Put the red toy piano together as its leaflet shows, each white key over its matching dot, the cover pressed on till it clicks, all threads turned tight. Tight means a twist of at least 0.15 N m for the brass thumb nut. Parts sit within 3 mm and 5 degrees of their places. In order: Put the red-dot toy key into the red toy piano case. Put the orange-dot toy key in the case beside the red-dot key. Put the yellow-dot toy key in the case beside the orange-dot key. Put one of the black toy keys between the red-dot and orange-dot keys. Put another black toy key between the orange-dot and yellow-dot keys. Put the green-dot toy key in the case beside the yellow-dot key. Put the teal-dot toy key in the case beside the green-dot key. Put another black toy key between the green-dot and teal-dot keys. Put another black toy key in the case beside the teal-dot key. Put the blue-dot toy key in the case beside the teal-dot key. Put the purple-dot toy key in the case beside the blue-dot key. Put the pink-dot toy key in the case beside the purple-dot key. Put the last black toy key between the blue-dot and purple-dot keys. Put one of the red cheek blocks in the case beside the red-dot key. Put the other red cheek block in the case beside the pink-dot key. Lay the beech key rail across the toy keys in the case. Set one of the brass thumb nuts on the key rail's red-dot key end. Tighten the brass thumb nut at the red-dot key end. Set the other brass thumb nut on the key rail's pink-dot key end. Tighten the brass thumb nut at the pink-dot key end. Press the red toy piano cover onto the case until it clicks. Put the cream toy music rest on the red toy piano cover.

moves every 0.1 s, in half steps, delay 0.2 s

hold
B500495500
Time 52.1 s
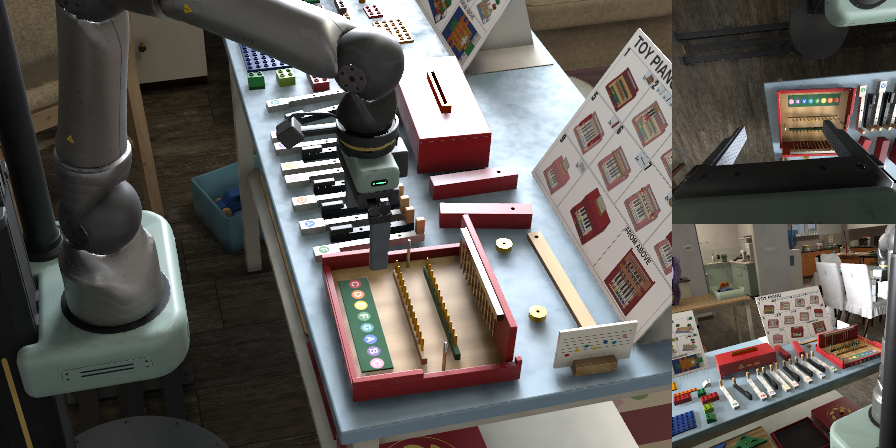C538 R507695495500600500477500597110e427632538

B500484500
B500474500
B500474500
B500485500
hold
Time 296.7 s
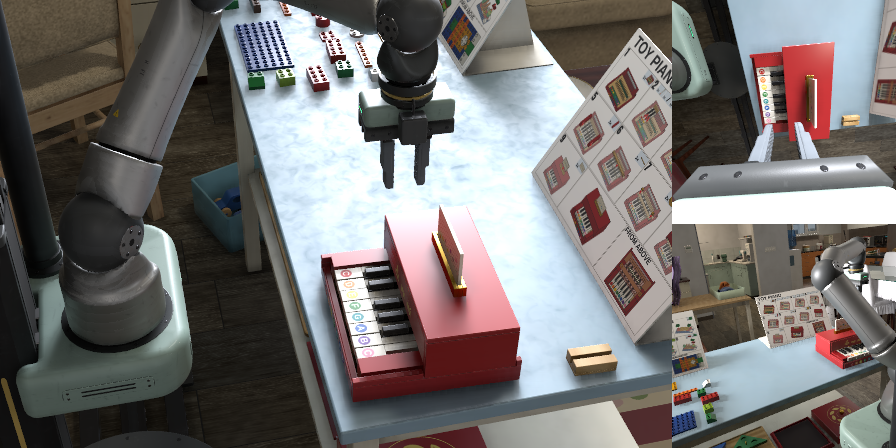C538 R520697524500600500598500518030e454653584

hold
hold
hold
hold
hold
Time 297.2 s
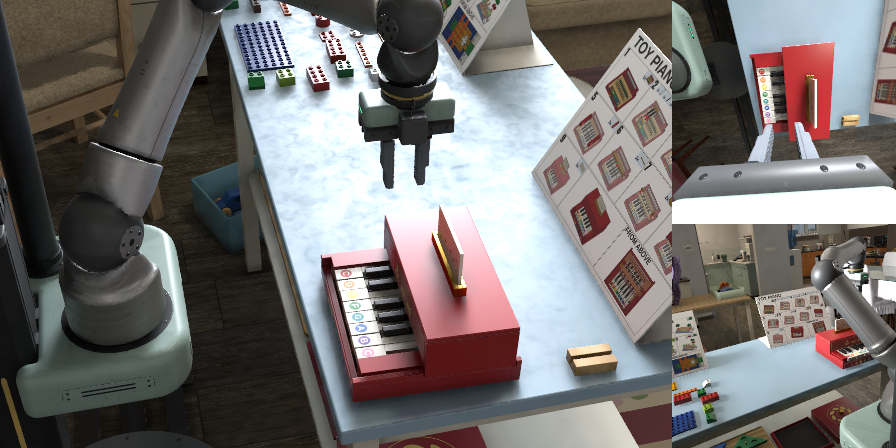C538 R520697524500600500598500518030e454653584

done
